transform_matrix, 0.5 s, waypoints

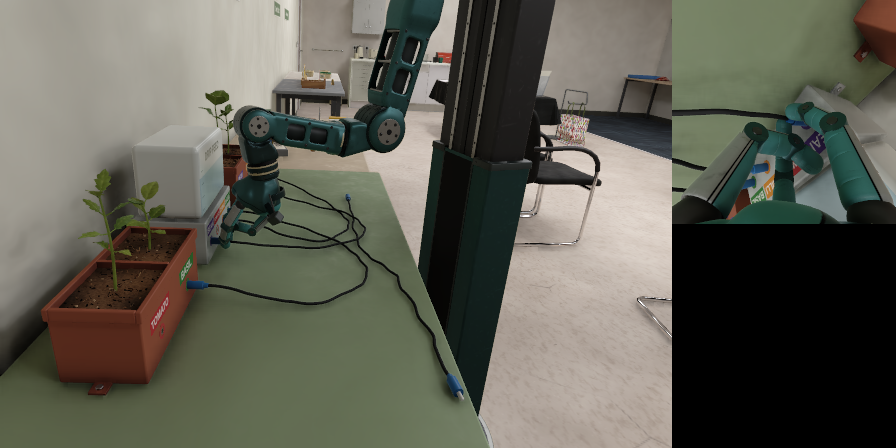R 456 10 40, 46 -16 -87, 83 -27 49, 17, tips 0 28 103, 10 6 153, -9 5 153. Base. Camera 569 895 434, -33 -87 -37, -94 34 5
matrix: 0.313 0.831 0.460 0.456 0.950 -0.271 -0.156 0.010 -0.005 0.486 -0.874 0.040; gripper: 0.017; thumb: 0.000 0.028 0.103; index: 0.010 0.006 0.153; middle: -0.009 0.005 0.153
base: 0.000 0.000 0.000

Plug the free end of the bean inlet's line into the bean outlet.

matrix: 0.317 0.821 0.475 0.453 0.948 -0.273 -0.160 0.012 -0.002 0.502 -0.865 0.039; gripper: 0.002; index: -0.001 0.000 0.148; middle: 0.000 0.000 0.149
base: 0.001 0.000 -0.001
